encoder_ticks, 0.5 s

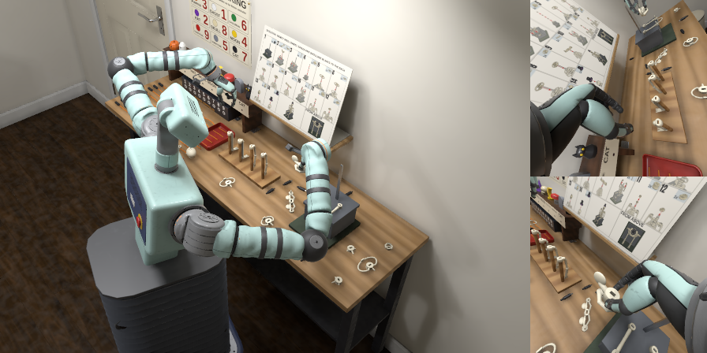R joints 76 40 -39 100 103 -88 65, 514 7 237, -24 32 -92, 81 59 -1, 9, tips 12 23 104, 13 53 106, 5 37 55. L joints 95 123 -85 114 143 -63 -13, 404 425 250, 0 -1 -100, -82 57 0, 14, tips 13 -21 105, 13 -58 106, 6 -37 62. Torso joints 212. Base. Camera -156 -1137 1409, 31 66 -68, 91 -41 1
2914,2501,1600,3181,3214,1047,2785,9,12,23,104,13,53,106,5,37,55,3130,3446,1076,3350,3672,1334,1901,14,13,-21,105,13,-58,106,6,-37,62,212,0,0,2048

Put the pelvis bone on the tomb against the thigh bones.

3024,2511,1648,2919,3347,963,2629,0,14,31,102,14,45,103,5,38,54,3132,3448,1079,3350,3675,1329,1903,14,13,-21,105,13,-58,106,6,-37,63,210,0,0,2048
